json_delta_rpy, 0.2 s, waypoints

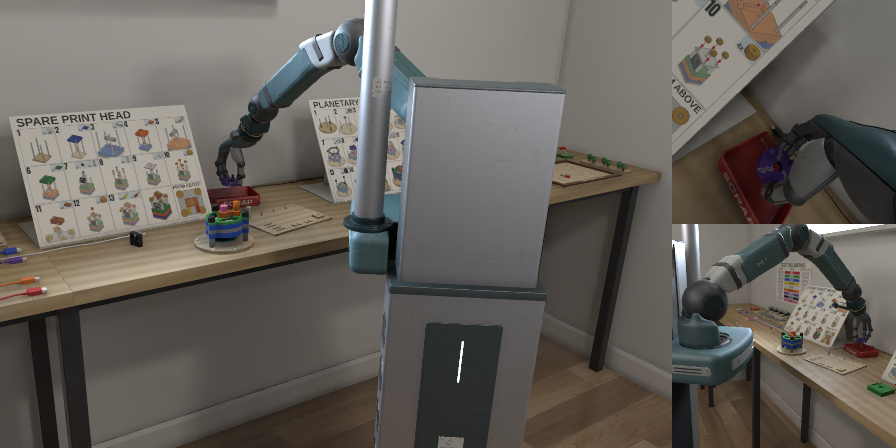R 538 520 71, 0 0 -100, 69 72 0, 51, tips 15 14 124, 24 80 125, 6 81 125. Base. Camera -1191 221 558, 94 1 -33, 2 -100 4

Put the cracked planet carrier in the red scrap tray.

{"arm": {"position": {"x": 2.1, "y": -0.7, "z": -10.2}, "grip": 0.38, "thumb": {"thumb_x": 0.8, "thumb_y": 9.2, "thumb_z": -1.0}, "index": {"index_x": -0.4, "index_y": -3.8, "index_z": -0.2}, "middle": {"middle_x": 0.0, "middle_y": -5.5, "middle_z": -1.2}}}
